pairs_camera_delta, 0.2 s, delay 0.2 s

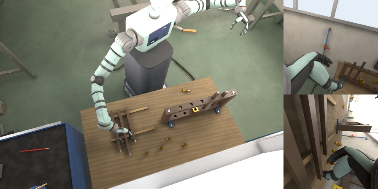R -101 299 1145, 20 91 36, 96 -26 13, 30, tips 13 18 105, 18 60 106, 4 61 105. L 611 -411 1121, -54 82 16, -79 -57 25, 56, tips 13 -5 104, 18 -74 106, 4 -74 105. Base. Camera 1224, 1 -42 -91

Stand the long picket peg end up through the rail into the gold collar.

R: position x=+6 y=+29 z=+15 rotation rx=+0.3 ry=-0.5 rz=+0.2 grip=+1 thumb thumb_x=+0 thumb_y=+0 thumb_z=+0 middle middle_x=+0 middle_y=+0 middle_z=+0 | L: position x=+0 y=+0 z=+0 grip=-1 thumb thumb_x=+0 thumb_y=+0 thumb_z=+0 index index_x=+0 index_y=+0 index_z=+0 middle middle_x=+0 middle_y=+0 middle_z=+0 | base forward=+0 left=+0 turn_left=+0.0
